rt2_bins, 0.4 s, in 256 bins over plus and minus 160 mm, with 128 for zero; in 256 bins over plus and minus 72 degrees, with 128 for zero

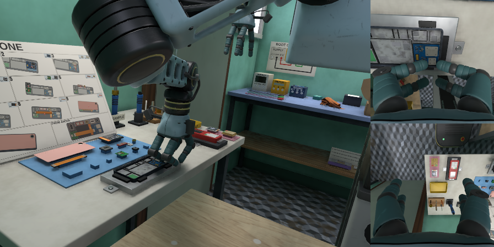R 355 -270 1122, 0 0 -100, 0 100 0, 112, tips 19 -66 131, 19 66 131, -19 66 131, -19 -66 131. L 329 127 837, 0 0 -100, 2 -100 0, 12, tips 19 14 109, 19 -14 110, -19 -14 109, -19 13 108. Base. Camera -9 659 1119, 49 -83 -26, -84 -53 11

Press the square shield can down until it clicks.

0 128 128 128 128 128 128 0 128 128 128 128 128 128 128 128 128 128 128 128 128 127 132 127 128 128 227 128 128 128 128 128 128 128 128 128 128 128 128 128 128 128
